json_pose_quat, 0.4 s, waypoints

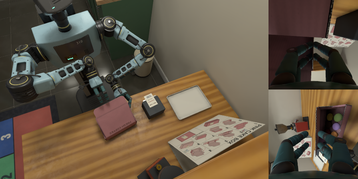R 428 20 1020, 82 1 -57, -57 -1 -82, 23, tips 18 -20 131, 19 20 131, -19 20 131, -19 -20 131. L 494 137 901, 99 4 -12, -5 100 -6, 0, tips 18 6 131, 19 -7 130, -19 -7 131, -19 6 130. Base. Camera 804 -8 1795, -40 24 -89, 49 87 2
{"right": {"position": [0.428, 0.020, 1.020], "rotation": [0.328, -0.630, 0.624, -0.326], "gripper": 0.023, "thumb": [0.018, -0.020, 0.131], "index": [0.019, 0.020, 0.131], "middle": [-0.019, 0.020, 0.131], "ring": [-0.019, -0.020, 0.131]}, "left": {"position": [0.494, 0.137, 0.901], "rotation": [0.664, -0.039, 0.747, -0.006], "gripper": 0.000, "thumb": [0.018, 0.006, 0.131], "index": [0.019, -0.007, 0.130], "middle": [-0.019, -0.007, 0.131], "ring": [-0.019, 0.006, 0.130]}, "base": [0.000, 0.000, 0.000]}

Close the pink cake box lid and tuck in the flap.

{"right": {"position": [0.452, 0.020, 0.997], "rotation": [0.341, -0.627, 0.616, -0.334], "index": [0.019, 0.019, 0.131], "ring": [-0.019, -0.019, 0.131]}, "left": {"position": [0.495, 0.138, 0.900], "rotation": [0.662, -0.039, 0.748, -0.005], "thumb": [0.018, -0.005, 0.126], "index": [0.019, 0.009, 0.122], "middle": [-0.019, 0.008, 0.123], "ring": [-0.019, -0.005, 0.125]}, "base": [0.000, 0.000, -0.001]}
